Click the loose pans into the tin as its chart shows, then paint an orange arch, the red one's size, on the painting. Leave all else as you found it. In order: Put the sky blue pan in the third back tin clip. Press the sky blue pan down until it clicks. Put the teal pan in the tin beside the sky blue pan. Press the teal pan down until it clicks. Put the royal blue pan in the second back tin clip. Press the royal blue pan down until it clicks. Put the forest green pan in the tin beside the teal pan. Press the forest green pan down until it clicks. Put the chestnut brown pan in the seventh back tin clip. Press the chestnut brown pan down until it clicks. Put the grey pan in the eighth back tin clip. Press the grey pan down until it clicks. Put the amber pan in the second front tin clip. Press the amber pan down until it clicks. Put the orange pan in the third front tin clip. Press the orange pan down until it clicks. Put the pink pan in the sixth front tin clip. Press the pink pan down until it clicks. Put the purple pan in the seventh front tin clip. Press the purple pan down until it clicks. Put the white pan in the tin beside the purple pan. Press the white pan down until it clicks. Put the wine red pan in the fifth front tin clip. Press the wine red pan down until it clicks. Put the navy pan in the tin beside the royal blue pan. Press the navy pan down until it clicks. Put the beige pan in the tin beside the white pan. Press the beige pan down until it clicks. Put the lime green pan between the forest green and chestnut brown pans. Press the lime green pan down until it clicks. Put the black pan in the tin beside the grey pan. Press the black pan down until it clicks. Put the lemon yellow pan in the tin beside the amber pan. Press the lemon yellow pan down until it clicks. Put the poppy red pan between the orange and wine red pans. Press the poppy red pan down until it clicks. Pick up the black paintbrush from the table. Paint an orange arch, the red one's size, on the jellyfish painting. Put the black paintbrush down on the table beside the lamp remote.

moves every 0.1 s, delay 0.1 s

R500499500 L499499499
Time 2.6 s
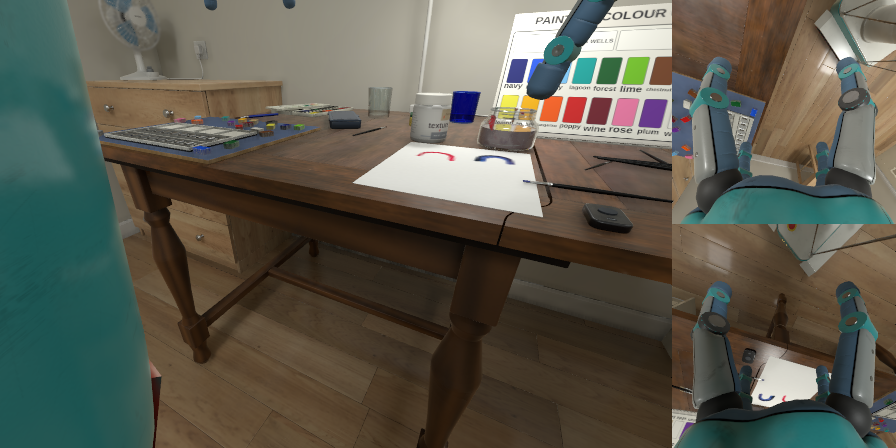C528 R542502282500600499437501578126t500427623i572500623m500572623r428500623e590458231 L470478352500600500563500423126t500573623i573500623m500427623r427500623e406424318 E551528

R499496499 L499497499
R499491499e499498500 L500491499e497500505
R499484499e498494500 L500483500e495496509
R499478500e497488499 L499477500e495492509
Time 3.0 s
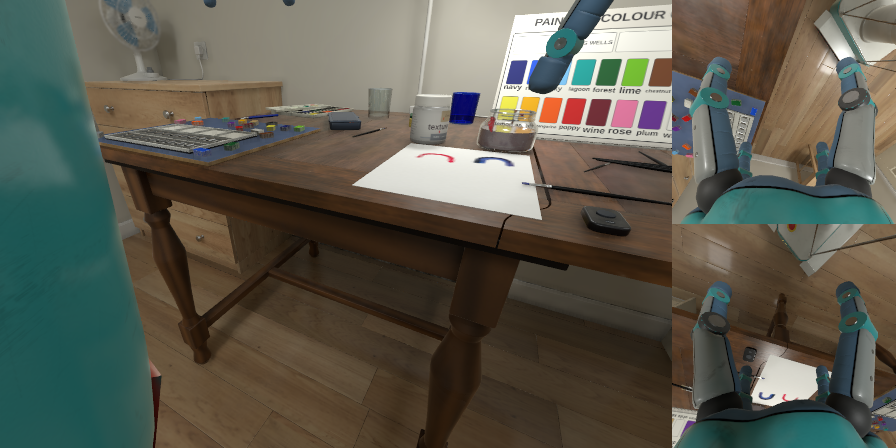C528 R542501282500600499437501578126t500427623i572500623m500572623r428500623e590460231 L470478352500600500564500423126t500573623i573500623m500427623r427500623e405426320 E551528

R500473499e496484499 L499473499e496491508
R500475499e497484499 L500475499e497490507
R499480500e497485499 L500480500e498488506
R499481500e497485499 L500481499e498487505
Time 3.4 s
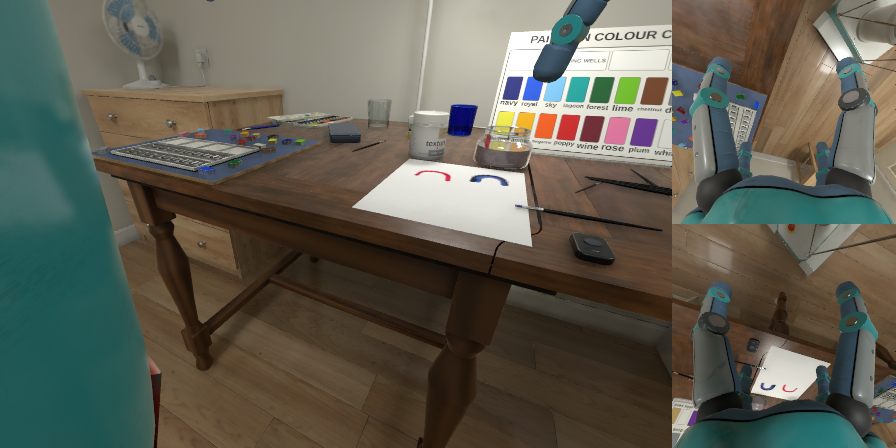C528 R542500282500600499437501578126t500427623i572500623m500572623r428500623e589462231 L470476352500600500564500423126t500573623i573500623m500427623r427500623e404430323 E551528

R499480500e498484499 L499480499e498487505
R500479499e498483499 L500479500e498487505
R500480499e498484499 L500480500e498487505
R500480500e498484499 L500480499e498487505
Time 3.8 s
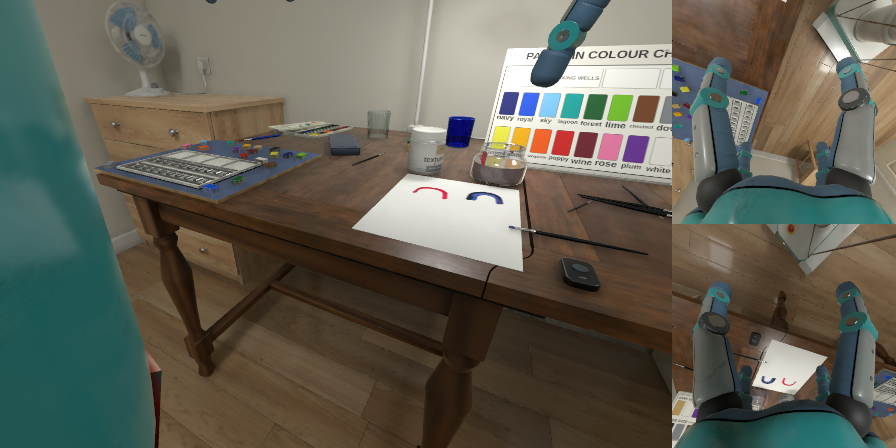C528 R542500282500600499437501578126t500427623i572500623m500572623r428500623e588463230 L470477352500600500564500423126t500573623i573500623m500427623r427500623e403433325 E551528

R500479500e498483499 L500479499e499486505
R499479499e498484499 L500479500e499486505
R499479499e498485500 L500479500e499486505
R500482500e498486500 L500482500e499485504
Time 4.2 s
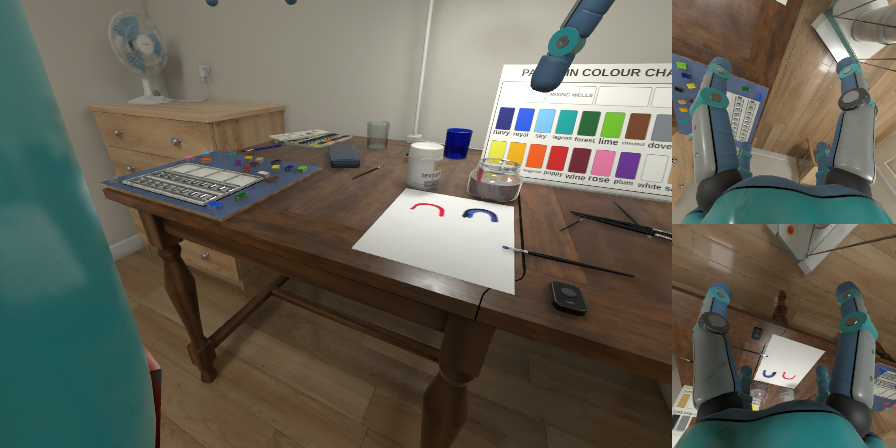C528 R542501282500600499437501578126t500427623i572500623m500572623r428500623e587465230 L470477352500600500564500423126t500573623i573500623m500427623r427500623e403436328 E551528

R500488500e499490499 L500488500e499485502
Re499498500 Le499492501
hold
hold
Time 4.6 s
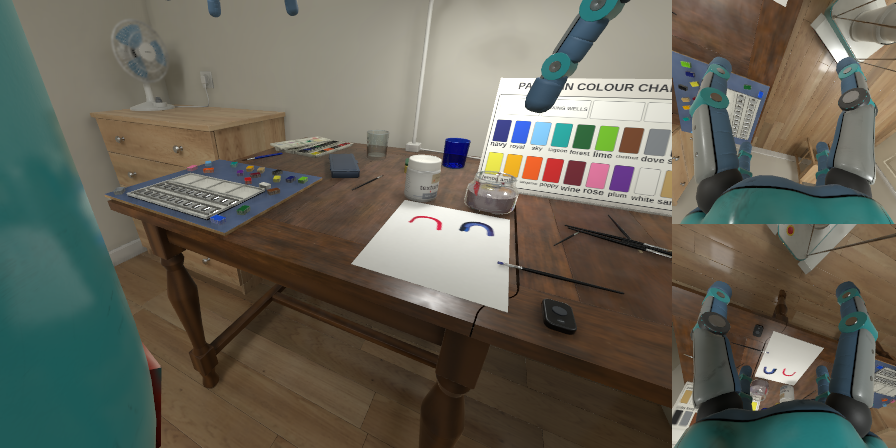C528 R542504283500600499437501578126t500427623i572500623m500572623r428500623e587468230 L470480352500600500564500423126t500573623i573500623m500427623r427500623e403438328 E551528

hold
hold
E500501
E502505
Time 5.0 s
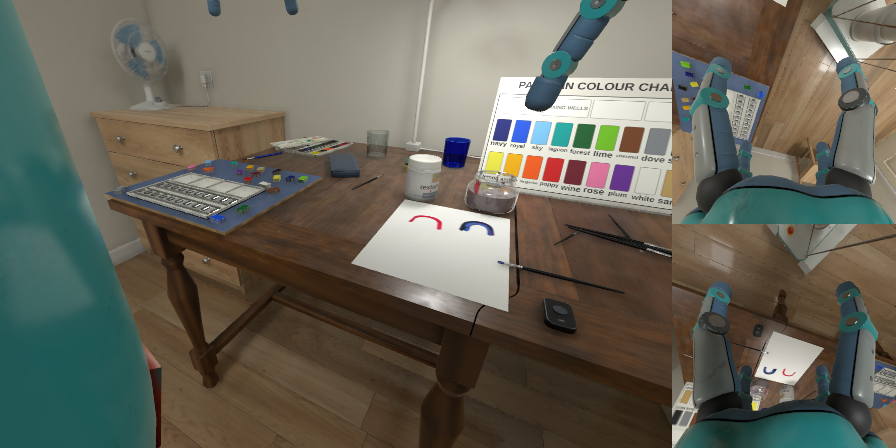C528 R542503283500600499437501578126t500427623i572500623m500572623r428500623e587468230 L470480352500600500564500423126t500573623i573500623m500427623r427500623e403438328 E551528

E504510
hold
hold
hold
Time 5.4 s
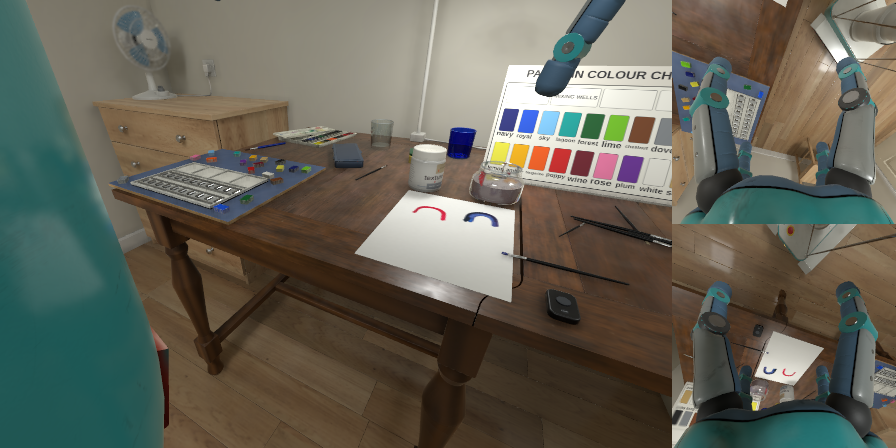C530 R543502282500600499438501579126t500427623i572500623m500572623r428500623e587468229 L472479353500600500563500422126t500573623i573500623m500427623r427500623e404437330 E552530

hold
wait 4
B500500503
B500500508
B500500516
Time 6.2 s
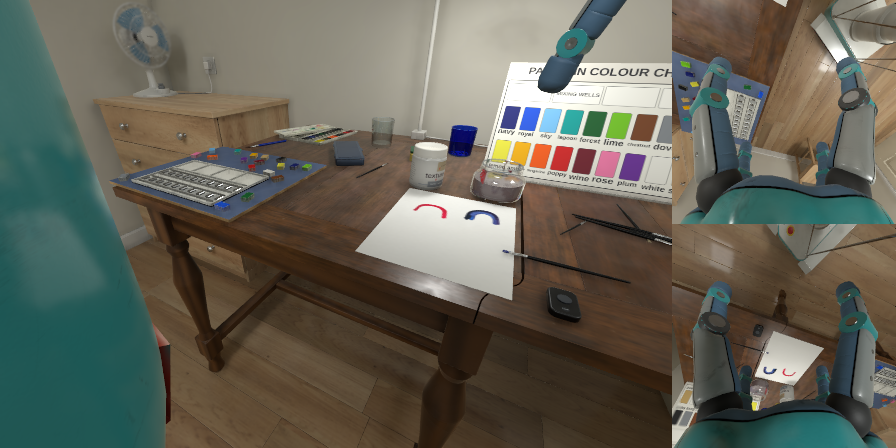C530 R543502282500600499438501579126t500427623i572500623m500572623r428500623e587467229 L472479353500600500563500422126t500573623i573500623m500427623r427500623e404437329 E552530

B500500525
R498498499 L497498499 B500501532
B500502537
R500499501 B500503543
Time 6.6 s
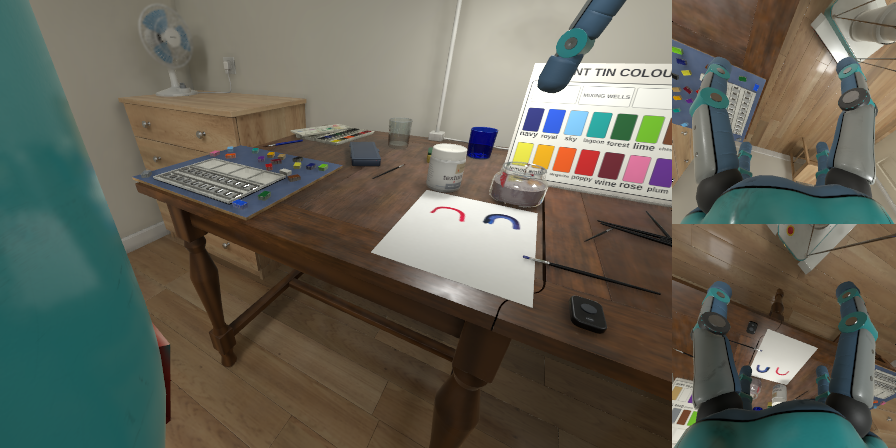C530 R543502282500600499438501579126t500427623i572500623m500572623r428500623e587468230 L472479353500600500563500422126t500573623i573500623m500427623r427500623e403437328 E552530

B500504549
B500505555
B500507559
L499499500 B500509564
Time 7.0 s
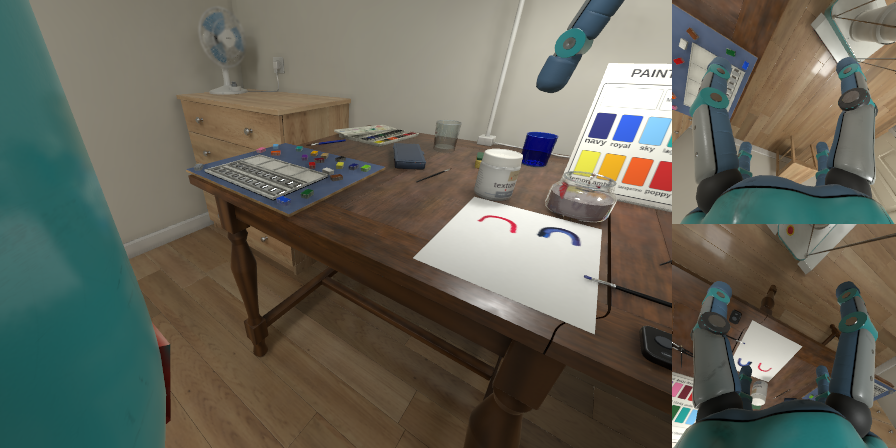C530 R543502282500600499438501579126t500427623i572500623m500572623r428500623e587467232 L472479353500600500563500422126t500573623i573500623m500427623r427500623e402437327 E552530

R499499500 B500510568
B500513570
B499515572
B499517573
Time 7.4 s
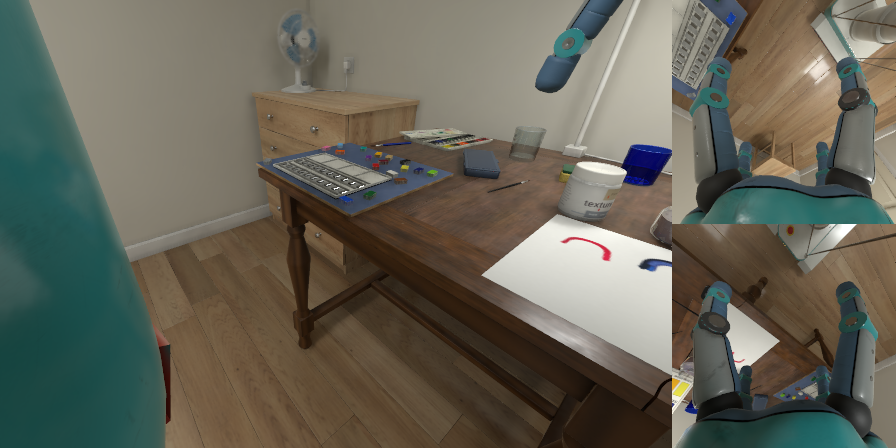C530 R543502282500600499438501579126t500427623i572500623m500572623r428500623e586468232 L471479353500600500563500422126t500573623i573500623m500427623r427500623e402436327 E552530

B499520578
R499498500 B500522580
B500525578
L500499500 B501527579
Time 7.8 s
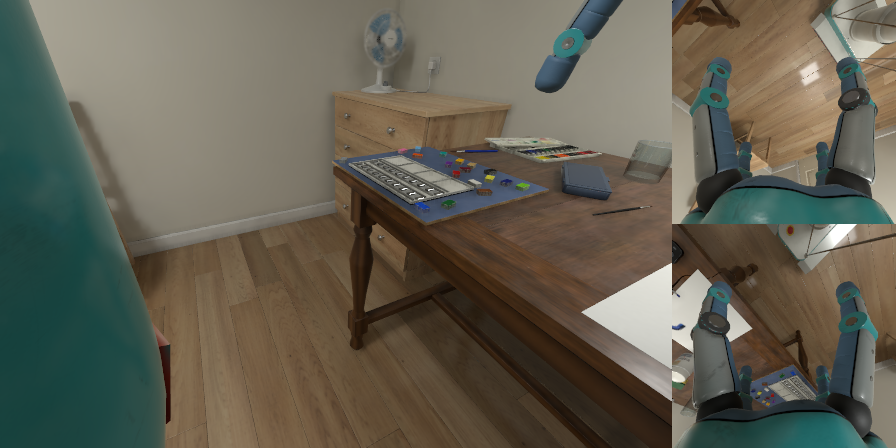C530 R543502283500600499438501579126t500427623i572500623m500572623r428500623e586467232 L471479353500600500563500422126t500573623i573500623m500427623r427500623e401436327 E552530

R500499500 B502529583
B503532583
B505534578
B506536571
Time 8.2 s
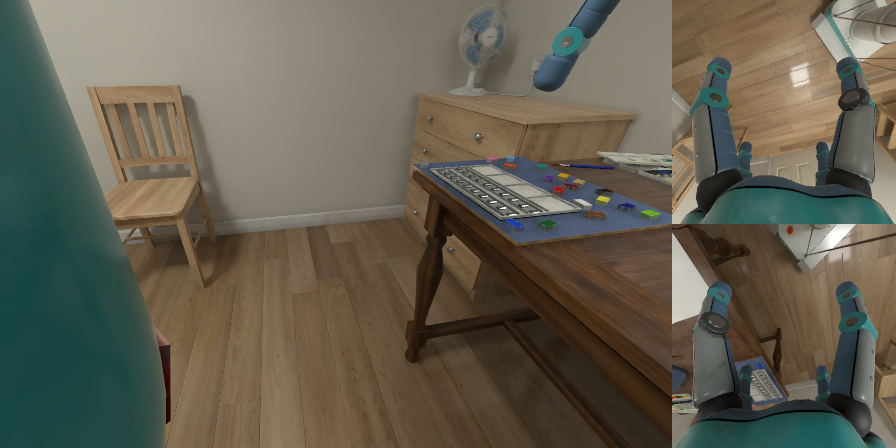C530 R543502283500600499438501579126t500427623i572500623m500572623r428500623e586467233 L471479353500600500563500422126t500573623i573500623m500427623r427500623e401436326 E552530

B507538560
B506540556
B505542551
B504544544
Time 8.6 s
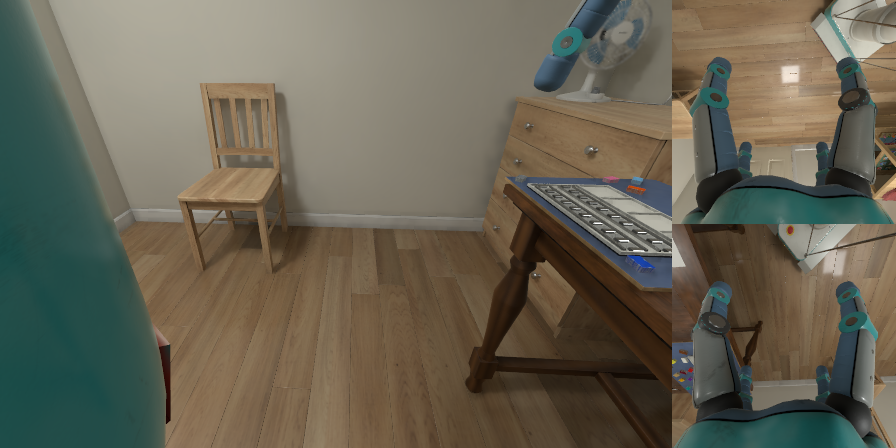C530 R543502283500600499438501579126t500427623i572500623m500572623r428500623e586467232 L471479353500600500563500422126t500573623i573500623m500427623r427500623e402436327 E552530

L500499500 B504547539
B503548536
B503550530
L501498500 B502551526
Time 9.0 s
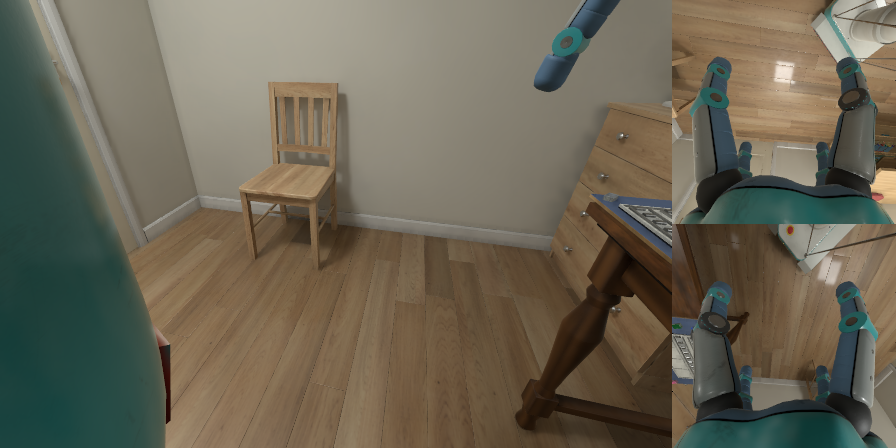C530 R543502283500600499438501579126t500427623i572500623m500572623r428500623e586467231 L471479353500600500563500422126t500573623i573500623m500427623r427500623e402436327 E552530

B502553519
B501554513
B500555507
R500499499 B499556501
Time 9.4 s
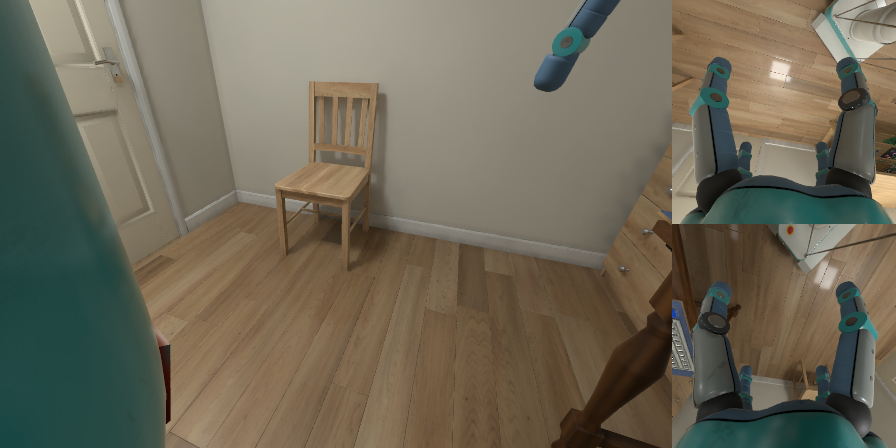C530 R542502283500600499438501579126t500427623i572500623m500572623r428500623e586467229 L472479353500600500563500422126t500573623i573500623m500427623r427500623e404437329 E552530

B499556503
B500556503
B506556499
B515557488
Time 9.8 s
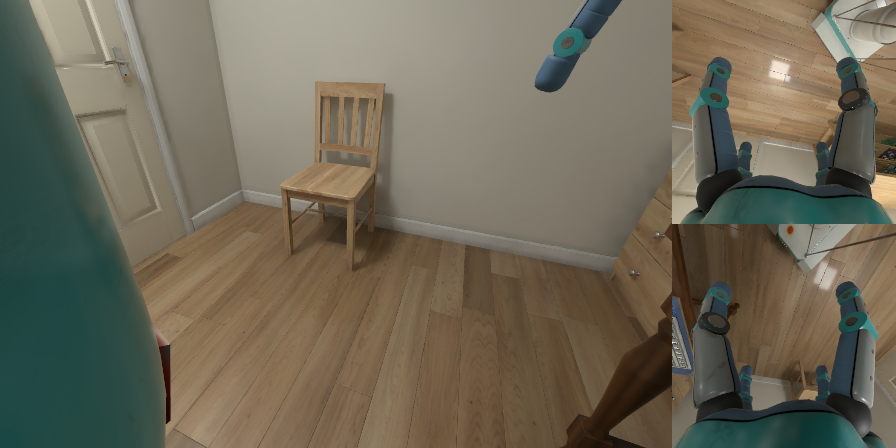C530 R543502283500600499438501579126t500427623i572500623m500572623r428500623e586467229 L472479353500600500563500422126t500573623i573500623m500427623r427500623e404437329 E552530

L503500502 B524556482
B533555480
B541555479
R500498499 B549554478
